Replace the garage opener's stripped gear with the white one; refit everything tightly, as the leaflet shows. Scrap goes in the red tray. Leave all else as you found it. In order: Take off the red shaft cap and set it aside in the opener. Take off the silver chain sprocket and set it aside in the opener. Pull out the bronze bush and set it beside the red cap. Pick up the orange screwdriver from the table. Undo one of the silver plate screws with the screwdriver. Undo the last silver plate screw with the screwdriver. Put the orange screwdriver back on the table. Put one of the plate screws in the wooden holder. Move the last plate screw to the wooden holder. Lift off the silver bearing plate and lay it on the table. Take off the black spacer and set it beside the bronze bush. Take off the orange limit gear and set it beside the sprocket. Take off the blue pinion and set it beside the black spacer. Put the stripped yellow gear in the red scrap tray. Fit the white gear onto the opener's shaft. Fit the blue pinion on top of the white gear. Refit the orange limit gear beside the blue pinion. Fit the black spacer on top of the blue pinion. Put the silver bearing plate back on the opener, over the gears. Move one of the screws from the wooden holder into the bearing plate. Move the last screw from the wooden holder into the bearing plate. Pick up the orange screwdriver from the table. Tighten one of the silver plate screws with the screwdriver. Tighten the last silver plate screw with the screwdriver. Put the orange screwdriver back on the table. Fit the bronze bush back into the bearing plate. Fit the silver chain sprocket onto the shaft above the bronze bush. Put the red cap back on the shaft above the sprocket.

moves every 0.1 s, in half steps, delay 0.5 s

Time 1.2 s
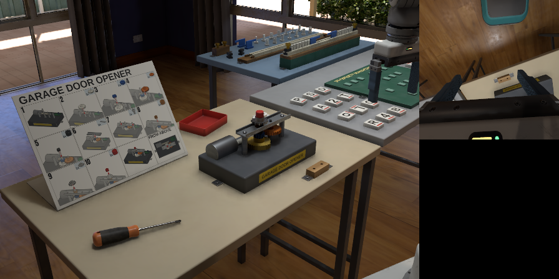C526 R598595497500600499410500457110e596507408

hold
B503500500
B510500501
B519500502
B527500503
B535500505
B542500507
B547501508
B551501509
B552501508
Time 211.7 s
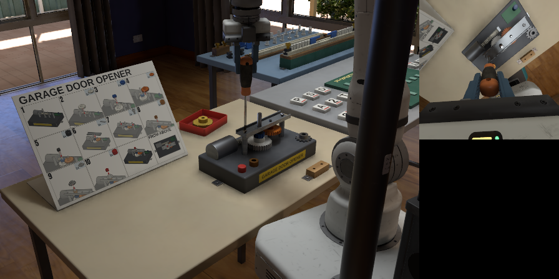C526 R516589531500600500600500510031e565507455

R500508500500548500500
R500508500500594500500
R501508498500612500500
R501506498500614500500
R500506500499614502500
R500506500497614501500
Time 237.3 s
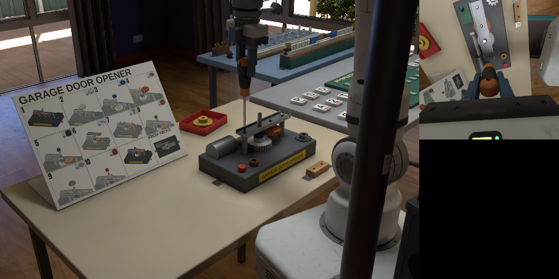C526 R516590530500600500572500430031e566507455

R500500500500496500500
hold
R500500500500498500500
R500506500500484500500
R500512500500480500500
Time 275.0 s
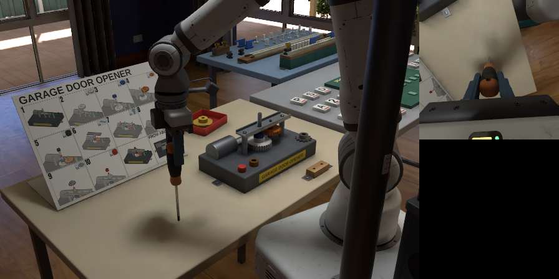C526 R474618470500600500540500408031e550509452

R473508487
R464510482
R454516479
R446520477
R439530473499500502500
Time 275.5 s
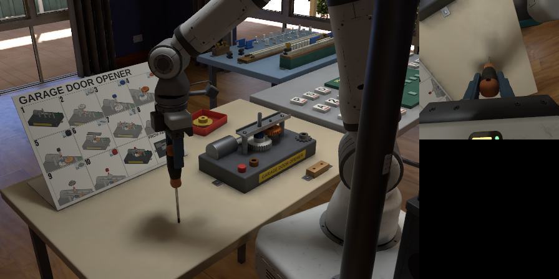C526 R473620469501600500540500408032e548509452

R434538470
R433548472
R433550472
R439558473
R445564476
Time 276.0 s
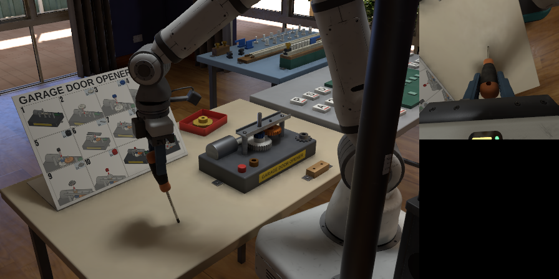C526 R462622464500600500540500408032e536513452

R453570481
R461570483
R471566486
R480558491
R487548495
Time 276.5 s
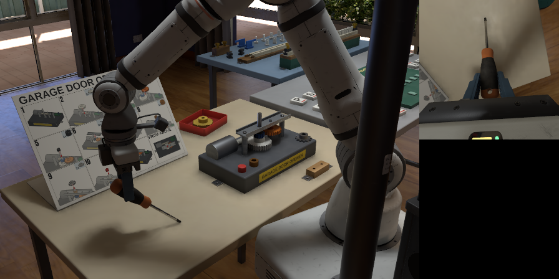C526 R445636457500600500539500408032e517522451

R493536496
R497526498
R500520500
R500512500
hold
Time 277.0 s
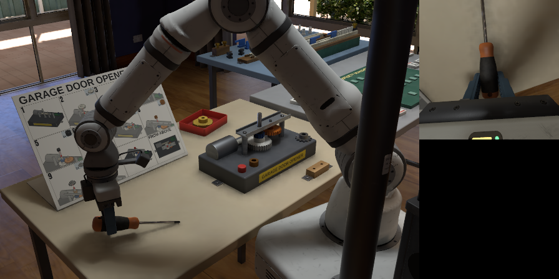C526 R436654454500600500539500408032e504532450

hold
R500500500500500500518
hold
hold
hold
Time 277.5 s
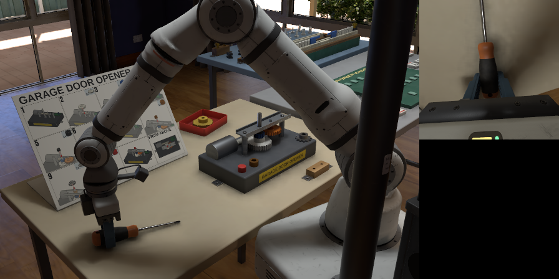C526 R436659453500600500540500408032e501534450

hold
hold
hold
hold
R500464500
R503430502500502500487
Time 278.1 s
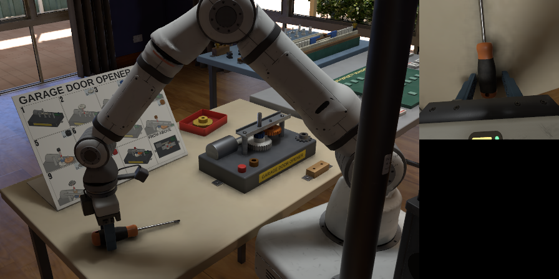C526 R436659453500600500540500408050e501534450

R518428512500510500500
R537452525500518500500
R559470542500528500500
R578478557500534500500
R588486565500536500500
R589490566501536498500
